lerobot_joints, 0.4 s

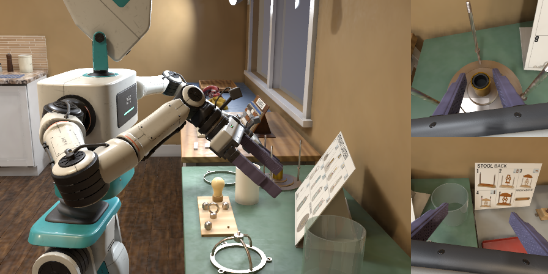R joints 75 63 -58 123 -129 83 58, 562 -291 326, 76 -5 -64, -7 -100 0, 128. L joints 87 71 -118 84 -142 20 66, 619 524 86, 75 12 -65, 15 -99 -1, 55. Torso joints 397. Base. Camera 504 -1233 682, -10 96 -27, 99 11 1
{"right_j1.pos": 75.2, "right_j2.pos": 63.3, "right_j3.pos": -58.1, "right_j4.pos": 123.4, "right_j5.pos": -128.6, "right_j6.pos": 83.2, "right_j7.pos": 57.9, "right_grip.pos": 100, "left_j1.pos": 86.7, "left_j2.pos": 70.9, "left_j3.pos": -117.6, "left_j4.pos": 83.6, "left_j5.pos": -142.0, "left_j6.pos": 19.8, "left_j7.pos": 66.5, "left_grip.pos": 43, "t1.pos": 397.2, "forward.pos": 0.0, "left.pos": 0.0, "turn_left.pos": 0.0}

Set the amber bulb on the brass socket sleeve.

{"right_j1.pos": 75.3, "right_j2.pos": 63.4, "right_j3.pos": -58.4, "right_j4.pos": 123.5, "right_j5.pos": -128.7, "right_j6.pos": 83.0, "right_j7.pos": 58.1, "right_grip.pos": 100, "left_j1.pos": 102.8, "left_j2.pos": 76.5, "left_j3.pos": -119.4, "left_j4.pos": 93.6, "left_j5.pos": -125.4, "left_j6.pos": 31.6, "left_j7.pos": 49.2, "left_grip.pos": 43, "t1.pos": 397.9, "forward.pos": 0.0, "left.pos": 0.0, "turn_left.pos": 0.0}
